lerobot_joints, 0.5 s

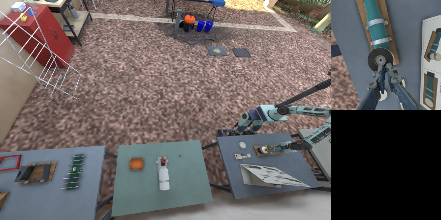R joints -7 29 -47 111 26 52 37, 411 -225 994, -1 0 -100, 100 0 -1, 8. Torso joints 386. Base. Camera 455 -1507 2117, -45 13 -88, 10 99 10
{"j1.pos": -7.1, "j2.pos": 28.6, "j3.pos": -46.7, "j4.pos": 110.8, "j5.pos": 25.8, "j6.pos": 52.2, "j7.pos": 37.5, "grip.pos": 6, "t1.pos": 386.4, "forward.pos": 0.0, "left.pos": 0.0, "turn_left.pos": 0.0}

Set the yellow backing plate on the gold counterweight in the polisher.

{"j1.pos": -7.6, "j2.pos": 27.9, "j3.pos": -47.2, "j4.pos": 110.2, "j5.pos": 25.0, "j6.pos": 53.3, "j7.pos": 38.1, "grip.pos": 4, "t1.pos": 386.4, "forward.pos": -0.1, "left.pos": 0.0, "turn_left.pos": 0.0}
